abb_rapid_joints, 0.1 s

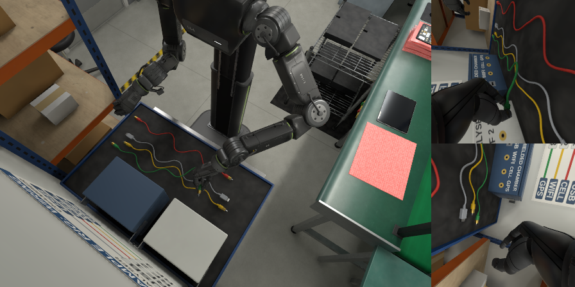R joints -1 -1 -27 124 -45 -76 -27, 471 -158 134, 35 -74 -57, 91 42 0, 13, tips 13 22 105, 13 57 106, 5 37 63, -8 34 56, -18 33 50. L joints 11 53 -30 109 42 -36 -45, 527 264 62, 61 26 -75, -38 92 1, 1, tips 12 -31 105, 13 -50 106, 5 -38 53, -8 -36 48, -18 -35 43. Torso joints 916. Base. Camera 718 435 958, -37 -23 -90, -57 82 3
T_ROB_R: MoveAbsJ [-0.6,-0.9,-27.2,123.8,-44.9,-76.5,-26.8], vmax, fine, tool0;
T_ROB_R: g_MoveTo 12.6;
T_ROB_R: Set_thumb [12.8,21.6,104.7];
T_ROB_R: Set_index [12.5,56.9,105.7];
T_ROB_R: Set_middle [5.2,36.7,62.6];
T_ROB_R: Set_ring [-8.4,34.0,55.6];
T_ROB_R: Set_little [-18.1,32.8,50.3];
T_ROB_L: MoveAbsJ [11.2,53.4,-29.8,108.8,41.9,-36.3,-44.9], vmax, fine, tool0;
T_ROB_L: g_MoveTo 0.6;
T_ROB_L: Set_thumb [12.4,-31.1,104.5];
T_ROB_L: Set_index [13.5,-50.4,106.4];
T_ROB_L: Set_middle [5.4,-38.0,52.5];
T_ROB_L: Set_ring [-8.1,-35.5,47.6];
T_ROB_L: Set_little [-18.1,-34.5,43.3];
Set_torso [915.9];
Set_base [0.0,0.0,0.0];

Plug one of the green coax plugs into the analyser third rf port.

T_ROB_R: MoveAbsJ [-0.5,-0.9,-27.2,123.8,-44.8,-76.5,-26.9], vmax, fine, tool0;
T_ROB_R: Set_thumb [12.9,21.7,104.7];
T_ROB_R: Set_index [12.1,57.3,105.5];
T_ROB_R: Set_middle [5.8,36.7,62.7];
T_ROB_R: Set_ring [-8.4,34.2,55.5];
T_ROB_R: Set_little [-18.2,32.3,49.6];
T_ROB_L: MoveAbsJ [18.4,59.1,-38.5,105.4,64.7,-30.3,-64.8], vmax, fine, tool0;
T_ROB_L: g_MoveTo 0.0;
T_ROB_L: Set_thumb [15.3,-51.0,96.3];
T_ROB_L: Set_index [17.2,-28.4,96.4];
T_ROB_L: Set_middle [5.4,-38.0,52.4];
T_ROB_L: Set_ring [-8.2,-34.9,48.1];
T_ROB_L: Set_little [-17.6,-33.8,43.2];
Set_base [-0.1,0.1,0.0];
